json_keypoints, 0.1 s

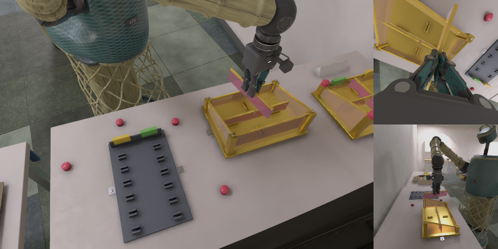R 749 8 213, -2 -4 -100, -29 -96 4, 4. Base. Camera 953 -491 736, -40 42 -82, 74 68 -1
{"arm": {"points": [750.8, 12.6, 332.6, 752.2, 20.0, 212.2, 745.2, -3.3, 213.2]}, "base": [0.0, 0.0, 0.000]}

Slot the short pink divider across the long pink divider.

{"arm": {"points": [760.2, 44.9, 323.4, 762.3, 52.0, 203.2, 754.1, 33.8, 203.7]}}
